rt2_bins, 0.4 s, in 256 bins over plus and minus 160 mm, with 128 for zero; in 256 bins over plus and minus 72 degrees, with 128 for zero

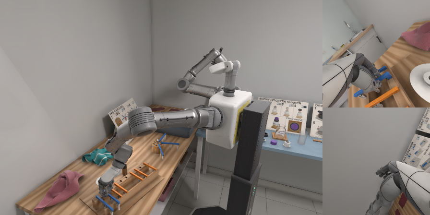R 441 -540 654, 95 -30 8, -24 -88 -42, 104, tips 9 -10 133, 25 112 135, 7 113 135, -11 113 131. L 408 652 92, 0 7 -100, -1 -100 -7, 4, tips 17 -41 134, 26 -61 135, 6 -61 135, -11 -43 67. Base. Camera -325 1138 893, 57 -74 -36, -79 -61 0

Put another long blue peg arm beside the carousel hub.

0 128 128 128 128 128 128 0 128 128 128 128 128 128 128 128 128 128 128 128 128 126 192 129 128 127 255 127 128 127 128 128 128 128 129 127 128 127 126 128 128 128
